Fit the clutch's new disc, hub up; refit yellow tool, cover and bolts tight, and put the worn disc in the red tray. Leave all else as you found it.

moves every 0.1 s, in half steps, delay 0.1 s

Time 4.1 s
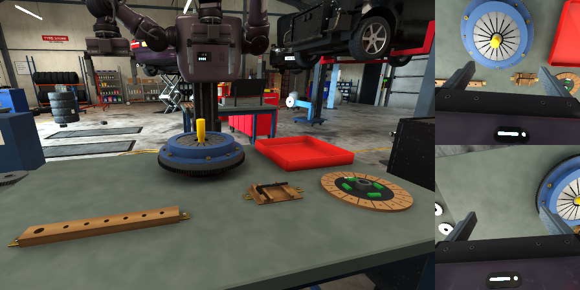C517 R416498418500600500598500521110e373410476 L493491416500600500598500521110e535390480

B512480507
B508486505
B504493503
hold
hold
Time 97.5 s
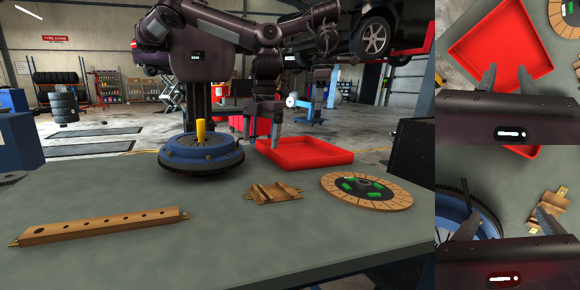C517 R529543406492600497565503424096e469444429 L587521436500600500456500410037e607435505

R468504520
R475500510499500502500
R478494505
R479490503
R486492502
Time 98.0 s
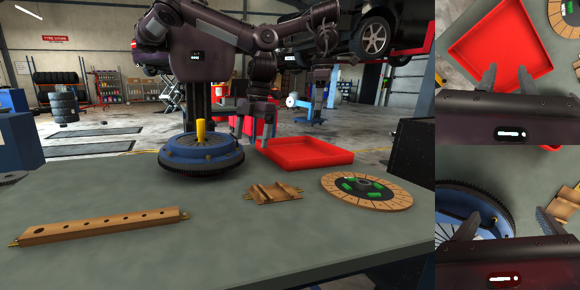C517 R523543408488599496564505423096e465442427 L586521436500600500456500410037e607435504

hold
R496498503
hold
R492498498501504498500
R467496486501526485500
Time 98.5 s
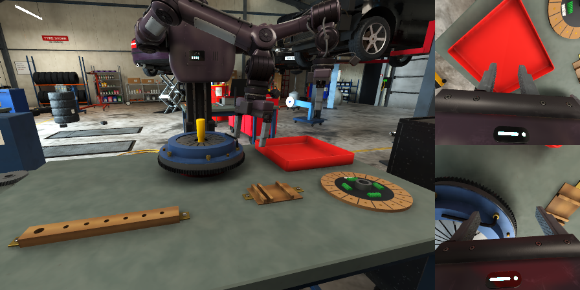C517 R523542408488599496564505423096e465442427 L587521436500600500456500410037e607435504

R443490471500546473500
R444492446501540480500
R465496430502524492500
R507498435501516498500
R539500455500516500500
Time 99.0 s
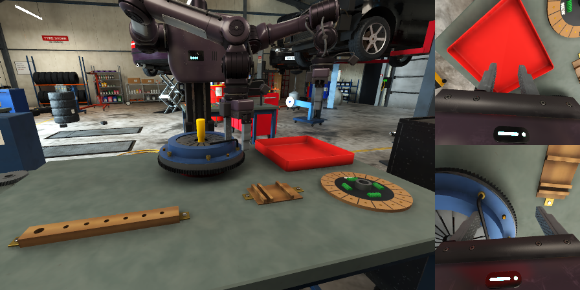C517 R513541393501600499537498407096e449443419 L586521436500600500456500410037e607435504

R555500491499516502500
R554498526497514501500
R529498551498514499500
R494500564500516500500
R470500554501516498500
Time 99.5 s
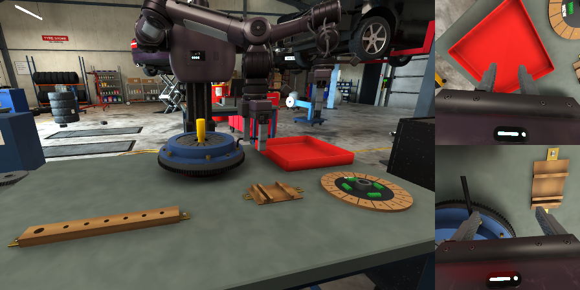C517 R525542398500600498525498403096e458446423 L587521436500600500456500410037e608435505

R458498537501514498500
R463494522500508500500
R471492510500504500500
R458496495500514500500
R445500476500524500500
